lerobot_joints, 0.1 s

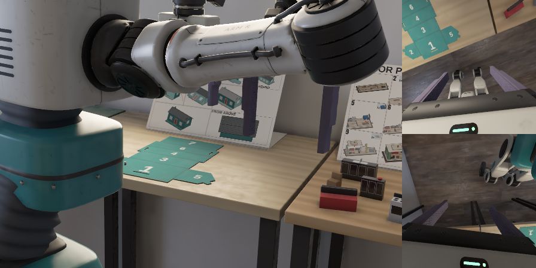R joints 45 104 -18 136 117 -101 41, 248 -364 247, 0 0 -100, 0 100 0, 128. L joints 107 3 -83 91 -73 97 -90, 368 -60 252, 0 0 -100, 0 -100 0, 128. Torso joints 354. Base. Camera -556 -794 501, 77 58 -27, 61 -79 4
{"right_j1.pos": 44.5, "right_j2.pos": 103.8, "right_j3.pos": -18.3, "right_j4.pos": 136.0, "right_j5.pos": 116.7, "right_j6.pos": -101.0, "right_j7.pos": 41.2, "right_grip.pos": 100, "left_j1.pos": 106.5, "left_j2.pos": 3.0, "left_j3.pos": -83.5, "left_j4.pos": 90.8, "left_j5.pos": -73.3, "left_j6.pos": 96.8, "left_j7.pos": -90.3, "left_grip.pos": 100, "t1.pos": 354.1, "forward.pos": 0.0, "left.pos": 0.0, "turn_left.pos": 0.0}

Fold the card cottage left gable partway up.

{"right_j1.pos": 44.8, "right_j2.pos": 104.1, "right_j3.pos": -18.6, "right_j4.pos": 136.1, "right_j5.pos": 116.8, "right_j6.pos": -100.7, "right_j7.pos": 41.1, "right_grip.pos": 100, "left_j1.pos": 106.6, "left_j2.pos": 2.9, "left_j3.pos": -83.5, "left_j4.pos": 90.7, "left_j5.pos": -73.3, "left_j6.pos": 96.8, "left_j7.pos": -90.2, "left_grip.pos": 100, "t1.pos": 354.1, "forward.pos": 0.0, "left.pos": 0.0, "turn_left.pos": 6.9}
